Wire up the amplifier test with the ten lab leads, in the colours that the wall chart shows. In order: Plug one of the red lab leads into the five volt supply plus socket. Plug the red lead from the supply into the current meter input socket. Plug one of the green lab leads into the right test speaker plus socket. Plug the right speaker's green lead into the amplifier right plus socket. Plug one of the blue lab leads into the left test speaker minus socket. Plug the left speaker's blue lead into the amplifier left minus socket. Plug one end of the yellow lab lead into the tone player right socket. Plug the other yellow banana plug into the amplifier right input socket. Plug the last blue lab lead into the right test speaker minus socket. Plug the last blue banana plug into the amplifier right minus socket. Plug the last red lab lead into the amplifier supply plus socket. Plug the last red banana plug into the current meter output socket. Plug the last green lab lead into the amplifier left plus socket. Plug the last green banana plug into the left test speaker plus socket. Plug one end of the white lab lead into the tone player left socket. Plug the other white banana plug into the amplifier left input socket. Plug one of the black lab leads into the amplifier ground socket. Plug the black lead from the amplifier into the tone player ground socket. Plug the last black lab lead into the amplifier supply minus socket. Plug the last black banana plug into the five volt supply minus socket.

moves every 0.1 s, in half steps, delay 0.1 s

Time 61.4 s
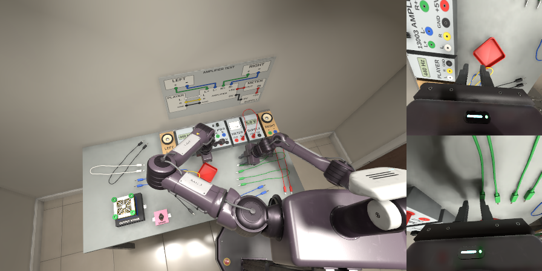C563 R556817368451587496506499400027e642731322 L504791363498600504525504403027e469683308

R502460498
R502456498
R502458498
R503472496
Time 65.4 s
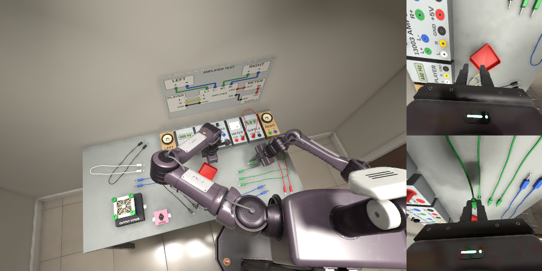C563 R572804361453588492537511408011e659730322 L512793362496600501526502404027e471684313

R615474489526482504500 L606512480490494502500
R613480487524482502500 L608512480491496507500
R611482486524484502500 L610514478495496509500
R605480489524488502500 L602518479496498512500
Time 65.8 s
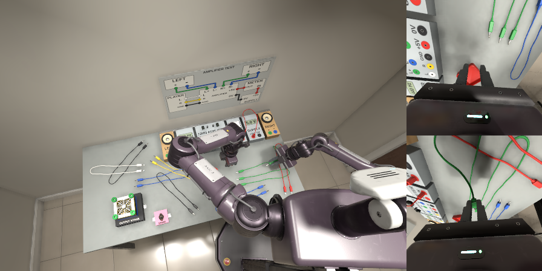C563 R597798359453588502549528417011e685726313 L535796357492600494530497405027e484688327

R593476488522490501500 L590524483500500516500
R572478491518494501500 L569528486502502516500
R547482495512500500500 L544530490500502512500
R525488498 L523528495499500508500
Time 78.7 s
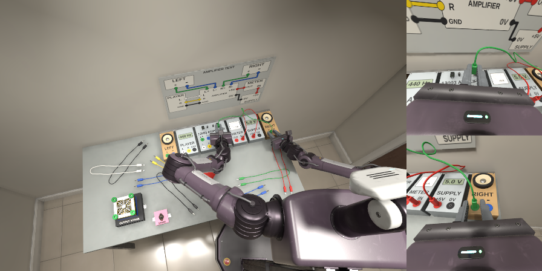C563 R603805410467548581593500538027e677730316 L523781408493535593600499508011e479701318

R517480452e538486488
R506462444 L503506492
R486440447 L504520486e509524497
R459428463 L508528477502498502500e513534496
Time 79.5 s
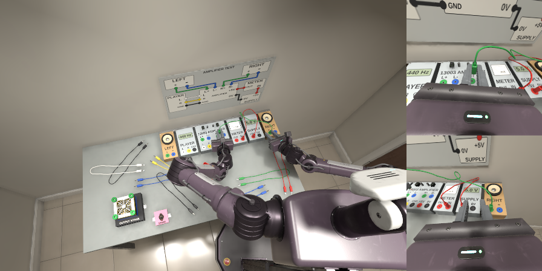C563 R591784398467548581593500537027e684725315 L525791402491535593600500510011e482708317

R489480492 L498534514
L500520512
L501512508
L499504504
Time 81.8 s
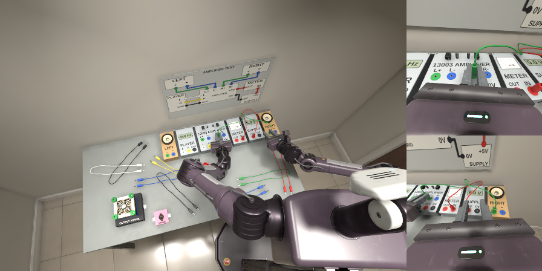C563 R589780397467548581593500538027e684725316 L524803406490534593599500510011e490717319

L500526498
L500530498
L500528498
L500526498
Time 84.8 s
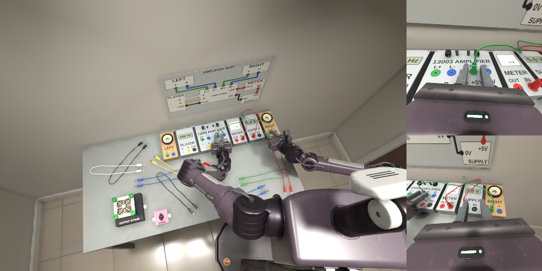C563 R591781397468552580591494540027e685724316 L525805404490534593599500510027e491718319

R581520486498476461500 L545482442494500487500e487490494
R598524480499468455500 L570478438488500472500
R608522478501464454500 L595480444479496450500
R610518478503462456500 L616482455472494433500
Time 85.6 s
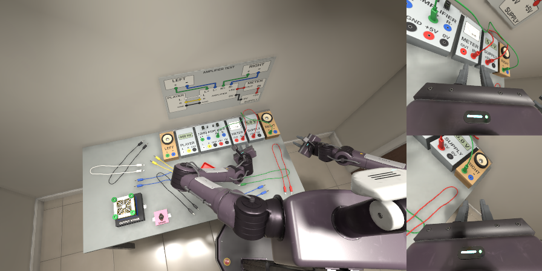C563 R630789389474571565550452572027e707704307 L559798384513560579581448526027e484715314

R582504480483480467500 L614486485461476450500
R584502478479482466500 L614486485457474451500
R587498475475482466500 L620486484453470450500
R589496473471482465500 L622484482449466452500
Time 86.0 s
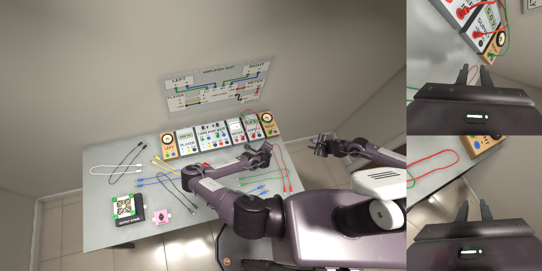C563 R649790384484585551525454585027e712696304 L585795381526574562550434557027e492723315

R593494474467480467500 L623482478442462453500
R593492474466476469500 L621480476438458456500e625554505
R585490474470474473500 L605480473439458462500
R570488476475476478500 L585482472442462471500
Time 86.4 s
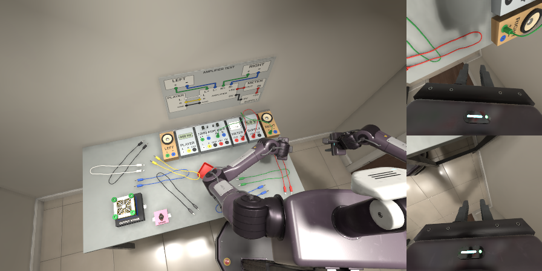C563 R672789378502597525497475597027e712691306 L616790376542584534502462592027e515737314

R549488481480480485500 L560486477451470478500
R532492487485486490500e491486519 L539488482464478484500
R517494492493492493500e494490513 L520492487477486490500
R509496495 L509496493488494496500
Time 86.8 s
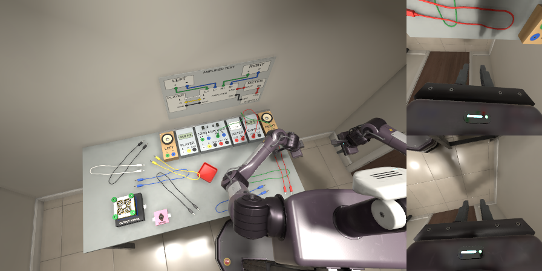C563 R683787374509599513482489598027e712687308 L629788372549586515478496598027e534740314

L503498496496498499500
R500496498500500500500 L500496498
L498498498500500500500
R496498499
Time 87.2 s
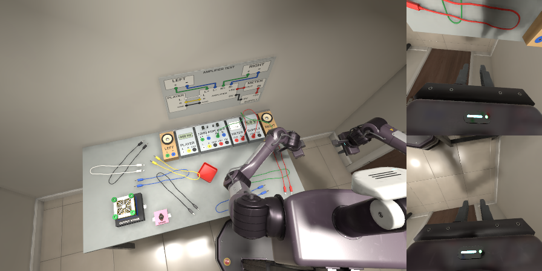C563 R684787374510599512481490598027e712687308 L630788371549586512477500597027e537741314

hold
hold
L496498497
R494498499 L494498499
hold
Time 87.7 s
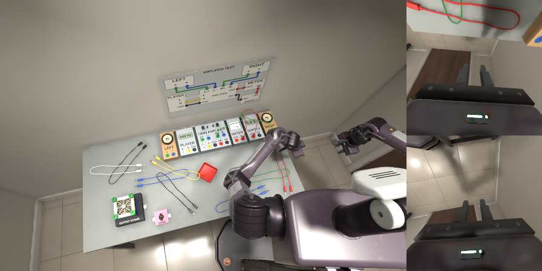C563 R684787374510599512481490598027e712687308 L629788371549586512477500597027e536740314

hold
L496498497
B497502501
B489508503
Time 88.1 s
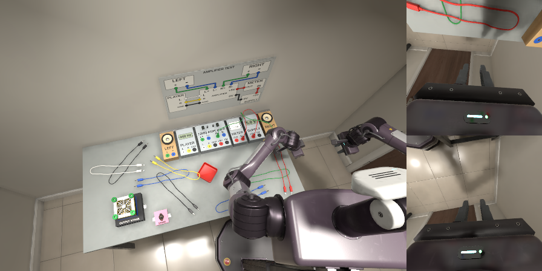C563 R683787374510599512481490598027e711687308 L629788372549586512477500597027e536740314

B478515507
B467522511
B458527513
B452531515
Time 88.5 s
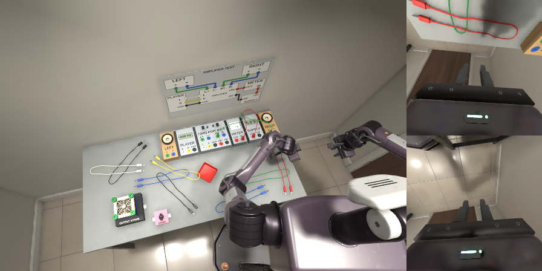C563 R675788368509599512480490597027e704687302 L621788364549586513475500597027e528741304

B450533516
B449533516
R502502502 B451532515
B455529514
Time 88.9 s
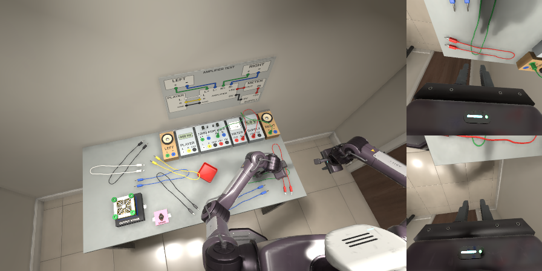C563 R654787349509599513475490596027e687687285 L600787343549586516470500595027e512741280

B462525513
B471520510
B481513506
B491506503
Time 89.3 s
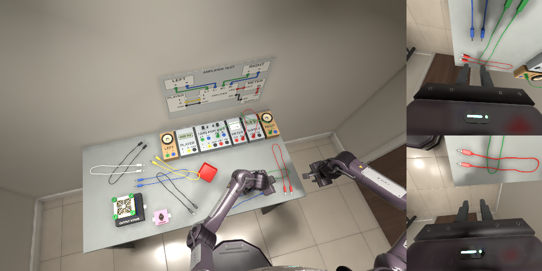C563 R638787334508599514471489595027e674687272 L585787326548586518466499594027e499740260

hold
hold
hold
hold
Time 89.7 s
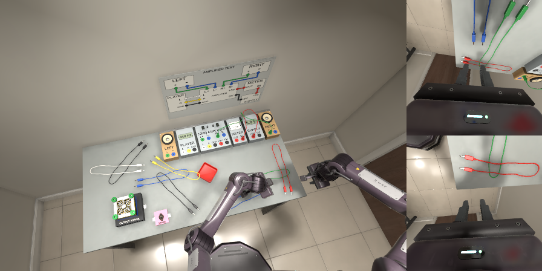C563 R637788333508599513471490595027e672687271 L583788325548586518466500594027e498740257

hold
hold
hold
hold
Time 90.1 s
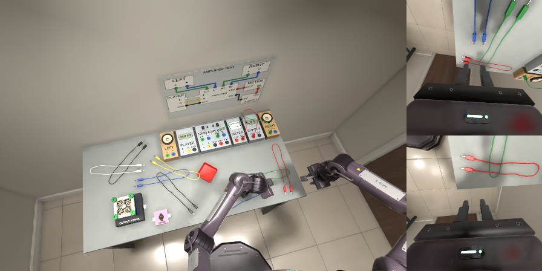C563 R637787333508599513471490595027e672687270 L583787324548586518466500594027e497741257

L500500500
L498500498500500500496
L499516496
L503538494500498498500
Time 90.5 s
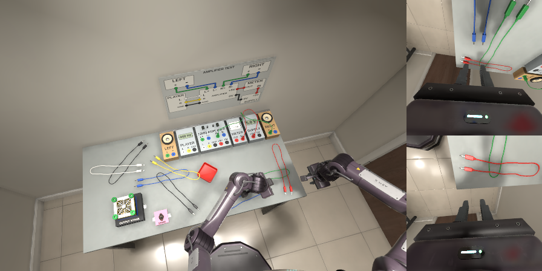C563 R637787333508599513471490595027e672687270 L583788324548586518466500594027e497740257

L505568495501498496500
L507592497501498496500
L505596497
L503586496502498498500
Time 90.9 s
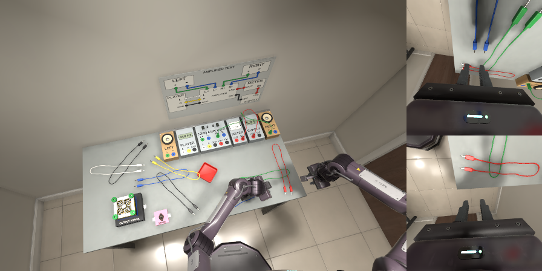C563 R637787333508599513471490595027e672687270 L585802324549585518465501594023e497742255

L498564498
L499544496
L498524498
L498514498
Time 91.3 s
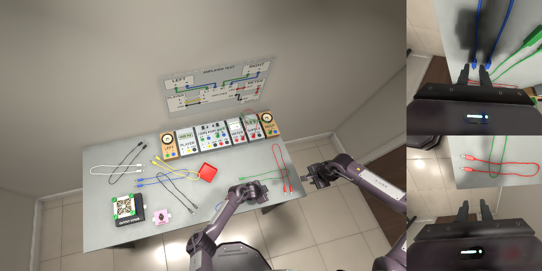C563 R637787333508599513471490595027e672687270 L585818324549585519464500593023e500742254

L498506498
hold
hold
L498502498500500500477
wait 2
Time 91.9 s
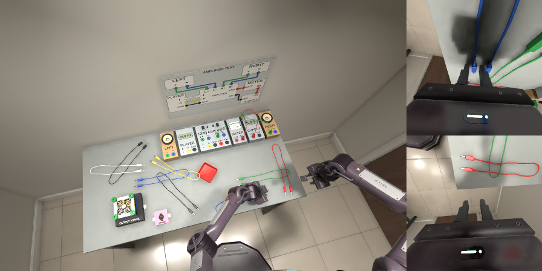C563 R637787333508599513471490595027e672687270 L585820324550585519464500593023e500742254

hold
hold
hold
L496498499
L494488499
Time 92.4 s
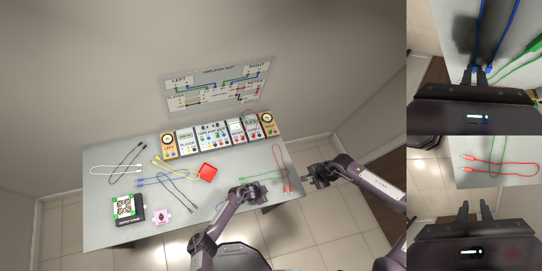C563 R637787333508599513471490595027e672687270 L585820323550585519464500593011e500742254

L488474498502502500500
L479458495504506503500
R488500496 L465448493508512503500
R468508497500500498500 L440442495515516506500
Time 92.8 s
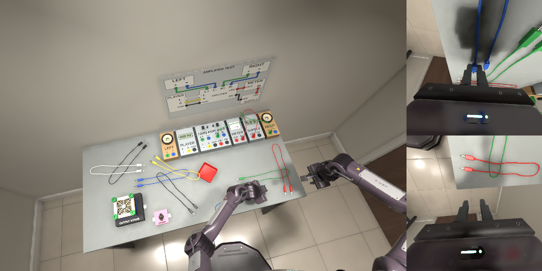C563 R637787333508599513471490595027e672687270 L583815323549585519466498594011e497743253

R446518496499498496500 L416446495521520509500
R420522496494498497500 L396458494525524512500
R400524495494498501500 L384468493524524514500
R390522494493500503500 L382478492522522513500
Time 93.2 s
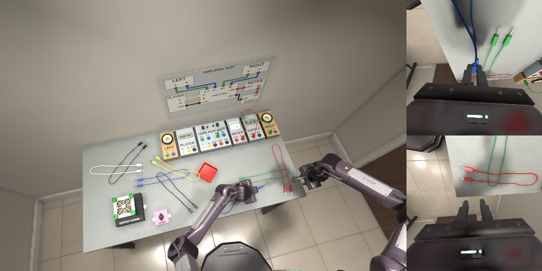C563 R626791333509599511470492595027e666690277 L565803323546585525481482596011e479742250

R388520491496500499500 L382484490522520513500
R386518493499496494500 L382484490522520515500
R390520494500494488500 L386482493520518515500
R404524492500494484500 L396480494516512513500
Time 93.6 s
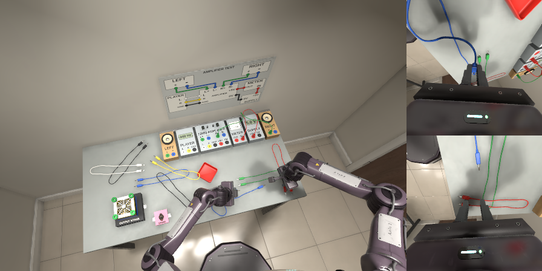C563 R601796332510599508468495595027e649696289 L539799322542585533499464593011e459735242

R424528495503496482500 L416480493513508510500
R448528494504496484500e406508520 L444480496511502506500
R470526496501496490500e429498514 L468486497506498503500
R488518498501498494500 L486494498502498502500
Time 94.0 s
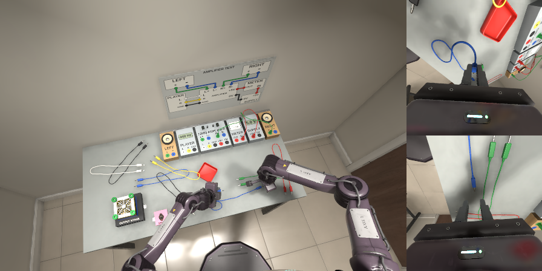C563 R584802332521597509465499594027e626700296 L521795321538584539508455589011e447727234

R496512499501498496500
R500508498
L502498498
hold
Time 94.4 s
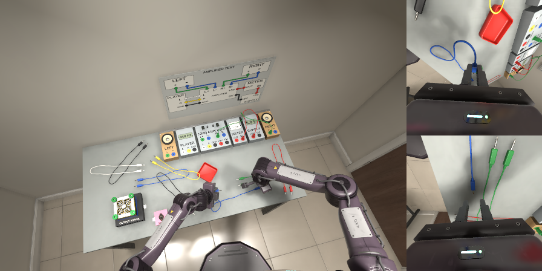C563 R581806331526596510463500593027e620701297 L518794321537584540508454588011e446726233

hold
hold
R502500498
L504498499
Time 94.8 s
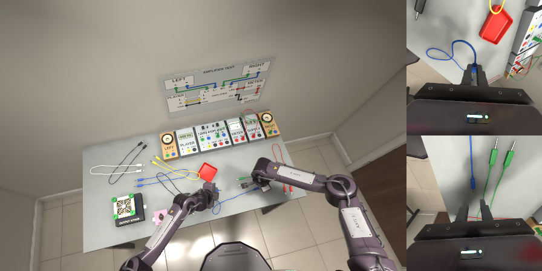C563 R581806331526596510463500593027e620701297 L518794321537584540508454588011e446726233

L506498499
hold
hold
R493508495503500494500
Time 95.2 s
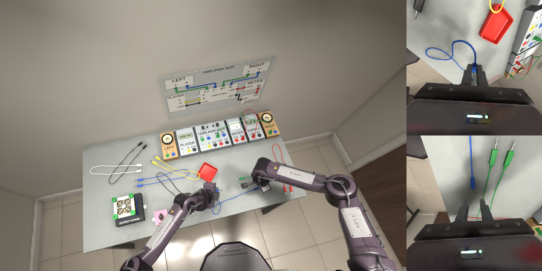C563 R581806331526596510463500593027e620701297 L519794321537584540508454588011e446726234

R483520491506500487500
R478538487507500483500
R478552487509500483500
R483546491506500489500
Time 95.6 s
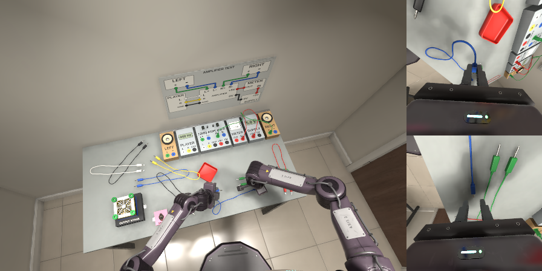C563 R578809330532594513463500593027e610705295 L519794321537584540508454588011e446726234

R493532495503500494500
R503520496
R504512499
hold
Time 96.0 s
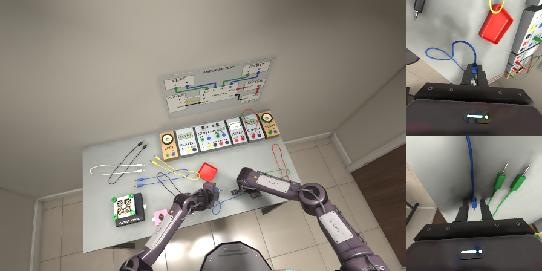C563 R575819329539591515463500593027e600711292 L518794321537584540508454588011e446726234

R501500496
R501500496 L500500498
hold
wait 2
R501500496500500502473
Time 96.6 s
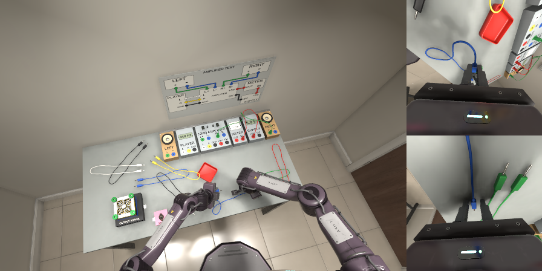C563 R575820329539591516463500593027e600711291 L519794321537584540508454588011e446726234

hold
hold
R500500498500500500500
hold
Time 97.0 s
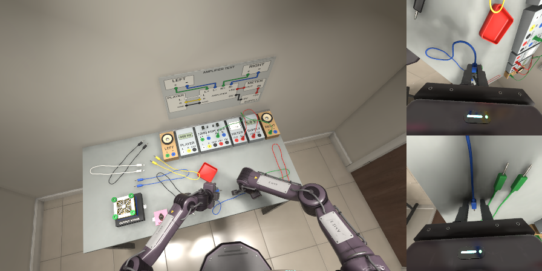C563 R575820329539591515463500593026e600711292 L519794321537584540508454588011e446726234

hold
hold
hold
R505496497 L502496500502502502500
R504490499 L502492502503508505500
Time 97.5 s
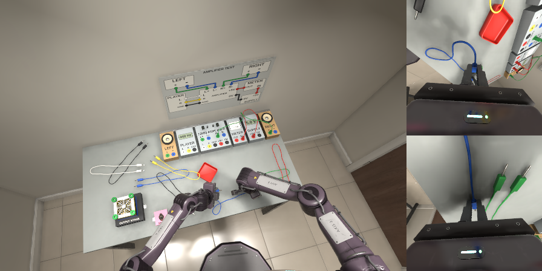C563 R575820329539591516463500593011e599711291 L519794321537584540508454588011e446726234

R505478505504502503500 L501486504509516507500
R507464507511506508500 L499478510516522513500
R512448516524518516500 L497470518523530520500
R515432524536534528500 L496458526528540527500
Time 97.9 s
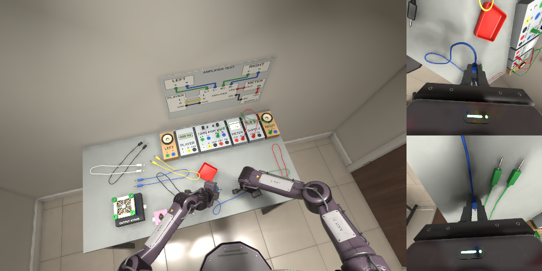C563 R575815330537591518465495594011e605708294 L518792323537583542520449583011e445725235

R519418533544548543500 L495448532532548531500
R524410542549556554500 L492442537533550535500
R527406549549562562500 L492438541537550538500
R531406551547562566500 L490438541538546540500
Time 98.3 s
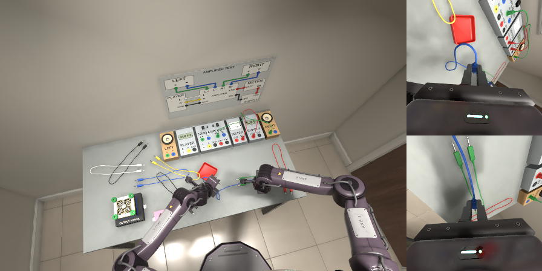C563 R579798338520590538504460592011e630699295 L517781330534580549558441556011e442720239

R533406551542560569500 L487438545538540542500
R534406554540558571500 L487436547540534542500
R536406554535554574500 L485436548543528547500
R537404552535548576500 L483436548543524549500
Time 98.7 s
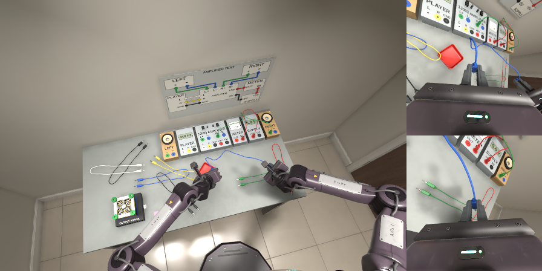C563 R587777350500578563566453559011e657694284 L514767341527573563587453516011e440714242

R534408544531540573500 L483438546539520548500
R527416534526528569500 L484446542532516545500
R518432527524512552500 L487458532525512536500
R511452518522500528500 L492470523517508525500
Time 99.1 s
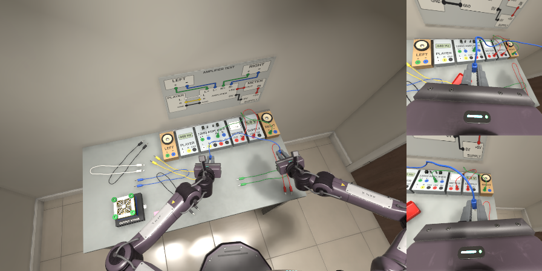C563 R593760359486559580595485527011e672691269 L511756350516561578598482494011e440711245

R505470509517494511500 L494480513510502514500
R501482504509494505500 L497488506505500505500
R500492500506496503500 L498494502
R500496498
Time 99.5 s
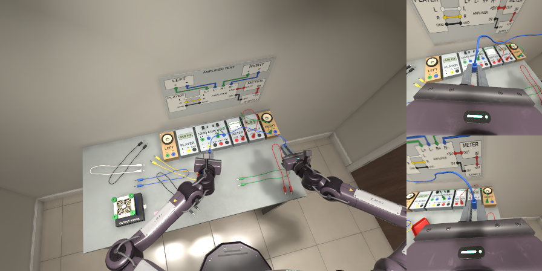C563 R596750363476543587596501526011e676690264 L509750355510553584599500489011e440710246

hold
hold
hold
hold
